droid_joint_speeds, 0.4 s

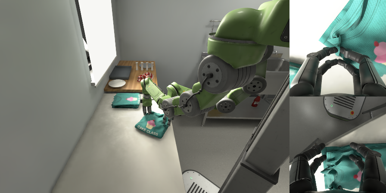R joints -23 -16 33 85 140 126 54, 391 -41 21, -2 8 -100, -28 96 8, 63, tips 18 -40 146, 18 39 147, -18 40 147, -18 -39 147. L joints -21 26 11 57 38 -115 22, 560 16 27, 0 0 -100, -80 60 0, 0, tips 18 9 143, 18 -6 141, -18 -5 141, -18 5 141. Torso joints 770. Base. Camera -17 640 711, 59 -61 -53, -72 -70 1

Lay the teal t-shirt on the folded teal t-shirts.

[0.00, 0.00, 0.00, 0.00, 0.00, 0.00, 0.00, 0.50, 0.000, 0.000, 0.000, 0.000, 0.000, 0.000, 0.000, 0.000, 0.000, 0.000, 0.000, 0.000, 0.00, -0.04, 0.02, 0.03, 0.01, -0.02, 0.01, 1.00, 0.000, -0.004, -0.001, 0.000, 0.004, -0.004, 0.000, 0.005, -0.004, 0.000, -0.002, -0.003, 0.000, 0.000, 0.000, 0.000]
